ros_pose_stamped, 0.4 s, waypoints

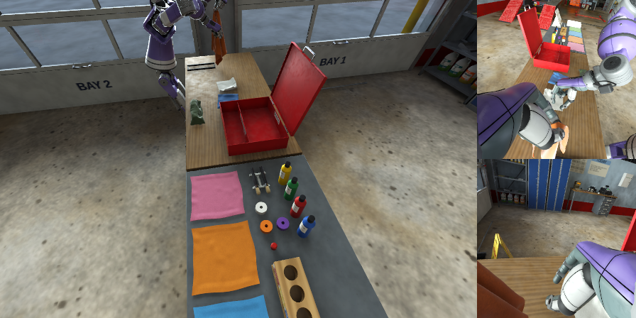R 414 -107 1159, 18 33 -93, 87 -50 -1, 12, tips 15 28 124, 15 66 125, 6 43 74, -10 40 66. L 423 38 1307, -63 -4 -77, -35 90 24, 0, tips 16 -41 123, 18 -54 124, 6 -45 63, -10 -43 55. Base. Camera 262 -1851 1734, 10 64 -76, 98 -18 -2
right_pose: {position: {x: 0.4143, y: -0.1066, z: 1.1590}, orientation: {x: -0.850, y: -0.492, z: -0.163, w: 0.098}}
right_gripper: {position: 0.0116}
right_thumb: {thumb_x: 0.0149, thumb_y: 0.0279, thumb_z: 0.1240}
right_index: {index_x: 0.0154, index_y: 0.0656, index_z: 0.1253}
right_middle: {middle_x: 0.0059, middle_y: 0.0433, middle_z: 0.0740}
right_ring: {ring_x: -0.0097, ring_y: 0.0403, ring_z: 0.0660}
left_pose: {position: {x: 0.4230, y: 0.0379, z: 1.3067}, orientation: {x: 0.214, y: -0.917, z: -0.055, w: 0.333}}
left_gripper: {position: 0.0000}
left_thumb: {thumb_x: 0.0158, thumb_y: -0.0405, thumb_z: 0.1229}
left_index: {index_x: 0.0177, index_y: -0.0544, index_z: 0.1241}
left_middle: {middle_x: 0.0063, middle_y: -0.0446, middle_z: 0.0628}
left_ring: {ring_x: -0.0103, ring_y: -0.0431, ring_z: 0.0554}
base: {forward: 0.0000, left: 0.0000, turn_left: 0.000}

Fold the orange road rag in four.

right_pose: {position: {x: 0.4109, y: -0.1238, z: 1.1637}, orientation: {x: -0.795, y: -0.546, z: -0.217, w: 0.153}}
right_gripper: {position: 0.0141}
right_thumb: {thumb_x: 0.0150, thumb_y: 0.0262, thumb_z: 0.1240}
right_index: {index_x: 0.0154, index_y: 0.0675, index_z: 0.1253}
right_middle: {middle_x: 0.0057, middle_y: 0.0432, middle_z: 0.0739}
right_ring: {ring_x: -0.0098, ring_y: 0.0404, ring_z: 0.0653}
left_pose: {position: {x: 0.4230, y: 0.0381, z: 1.3067}, orientation: {x: 0.213, y: -0.917, z: -0.056, w: 0.333}}
left_gripper: {position: 0.0002}
left_thumb: {thumb_x: 0.0174, thumb_y: -0.0556, thumb_z: 0.1169}
left_index: {index_x: 0.0194, index_y: -0.0390, index_z: 0.1172}
left_middle: {middle_x: 0.0062, middle_y: -0.0446, middle_z: 0.0632}
left_ring: {ring_x: -0.0102, ring_y: -0.0425, ring_z: 0.0560}
base: {forward: 0.0000, left: 0.0001, turn_left: 0.000}
